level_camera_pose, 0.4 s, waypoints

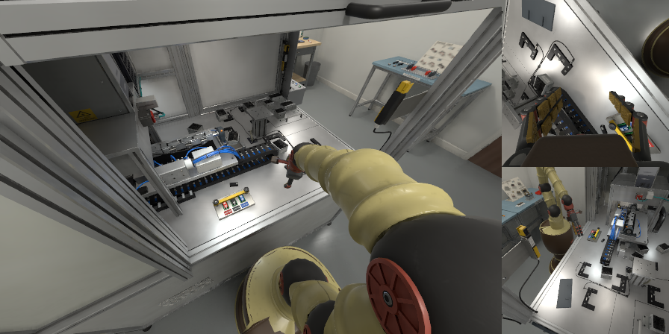R 173 601 483, 4 89 46, -22 46 -86, 100. Base. Camera 800, 0 75 66, 100 0 0
R543650371504589546478546414100 B500500500

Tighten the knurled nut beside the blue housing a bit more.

done
